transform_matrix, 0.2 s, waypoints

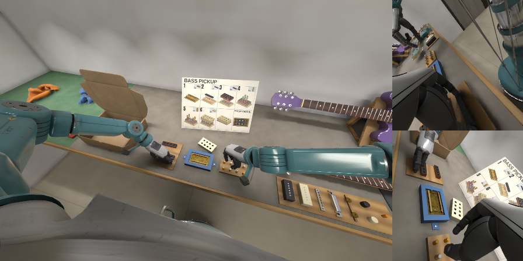R 396 -48 933, 0 0 -100, 70 71 0, 12, tips 15 28 124, 16 65 125, 6 44 74. L 364 268 842, 0 0 -100, -1 100 0, 44, tips 15 -6 124, 15 -88 125, 6 -44 73. Base. Head 16 50. Camera 113 21 1455, 62 18 -77, 27 -96 0
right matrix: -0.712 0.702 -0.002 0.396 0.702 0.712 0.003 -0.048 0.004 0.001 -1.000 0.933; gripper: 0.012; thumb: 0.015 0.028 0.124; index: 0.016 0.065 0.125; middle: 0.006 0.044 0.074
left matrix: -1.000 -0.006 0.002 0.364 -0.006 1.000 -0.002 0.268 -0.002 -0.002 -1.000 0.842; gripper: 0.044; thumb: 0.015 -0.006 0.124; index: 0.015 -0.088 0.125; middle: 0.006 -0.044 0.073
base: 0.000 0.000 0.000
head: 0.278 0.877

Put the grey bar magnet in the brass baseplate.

right matrix: -0.712 0.702 -0.002 0.396 0.702 0.712 0.003 -0.049 0.004 0.001 -1.000 0.933; thumb: 0.015 0.027 0.124; index: 0.015 0.066 0.126
left matrix: -1.000 0.003 0.003 0.364 0.003 1.000 -0.003 0.267 -0.003 -0.003 -1.000 0.855; gripper: 0.029; thumb: 0.016 -0.014 0.124; index: 0.016 -0.077 0.125; middle: 0.006 -0.044 0.069
head: 0.276 0.877
